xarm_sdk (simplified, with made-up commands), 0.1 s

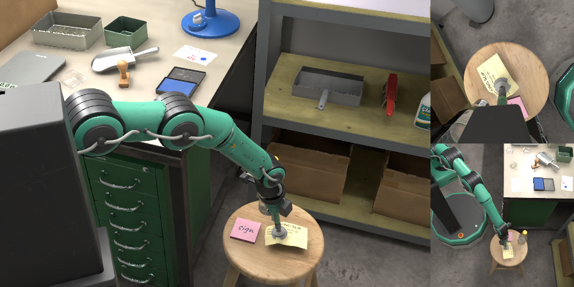R 144 -580 496, 3 -21 -98, -55 82 -19, 0. Camera -623 -161 1571, 72 -22 -66, -29 -96 0
arm.set_servo_cartesian([143.9, -580.1, 495.6, -169.1, -5.1, -147.1])
arm.set_gripper_position(0)

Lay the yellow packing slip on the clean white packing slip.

arm.set_servo_cartesian([153.1, -567.9, 548.1, -166.8, -5.9, -147.8])
